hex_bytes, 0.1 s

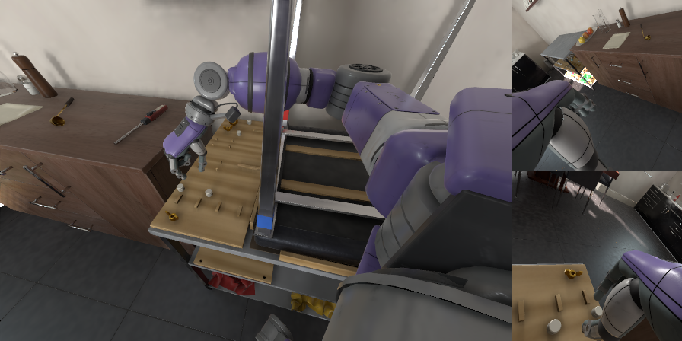R -166 318 314, 0 100 1, -83 0 -56, 18, tips 15 24 124, 15 70 125, 6 43 74, -10 40 66. L -498 -55 -195, 0 100 0, 77 0 -64, 96, tips 15 12 123, 21 -106 124, 4 -106 125, -13 -107 122. Base. Head -50 45. Camera 410, 0 71 71, 100 0 0

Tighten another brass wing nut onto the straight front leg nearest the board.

8409368617F680C6DFCE8800800800800800800800800800800800800800800800800800800000800800800800800800800800800800800800800800800800800
